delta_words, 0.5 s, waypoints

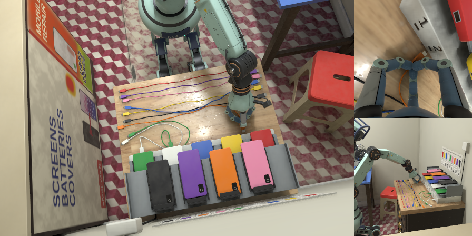R 161 1041 279, 8 86 -51, -84 -21 -50, 1, tips 0 -9 132, 6 3 130, -7 5 132. Base. Camera 1054, -7 96 28, 100 7 0

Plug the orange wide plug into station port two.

R right 1 up 1 near 7 tipaway 1 cw 1 tipleft 1 close 1t500504498i497499498m505496495 B500500500
